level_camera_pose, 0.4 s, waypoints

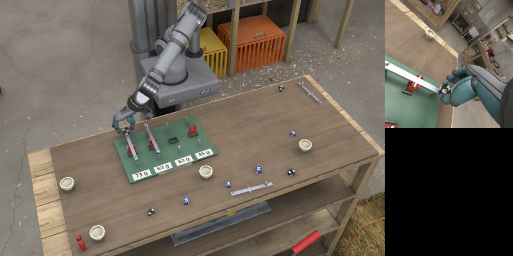R -250 1062 1027, 2 100 2, -100 2 -9, 21, tips 13 23 104, 20 56 105, 5 57 105. Base. Camera 1160, 0 72 70, 100 1 0
R438766507502600502400502491021t500500500i500500500m500500500 B500500500

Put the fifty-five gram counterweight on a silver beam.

R438768507502600502400502491006t500509498i500496499m500494498
